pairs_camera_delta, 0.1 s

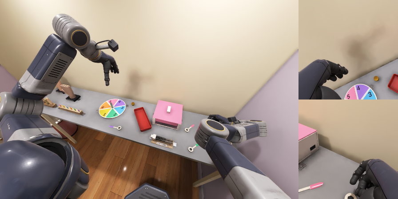R 409 177 684, -49 60 63, 10 -68 73, 24, tips 16 20 106, 16 74 108, 7 44 75, -10 41 66, -22 39 60. L -187 -115 505, 0 73 68, -14 68 -72, 96, tips 15 12 123, 21 -106 124, 4 -106 125, -13 -107 122, -28 -104 102. Base. Camera 656, 0 -73 -68

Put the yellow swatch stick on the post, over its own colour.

R: position x=+4 y=+11 z=+8 rotation rx=+0.0 ry=+1.2 rz=+1.4 grip=+1 thumb thumb_x=+0 thumb_y=-1 thumb_z=+0 index index_x=+0 index_y=+0 index_z=+0 middle middle_x=+0 middle_y=+0 middle_z=+0 ring ring_x=+0 ring_y=+0 ring_z=-1 little little_x=+1 little_y=+0 little_z=+0 | L: position x=+0 y=+0 z=+0 rotation rx=-0.1 ry=+0.0 rz=+0.0
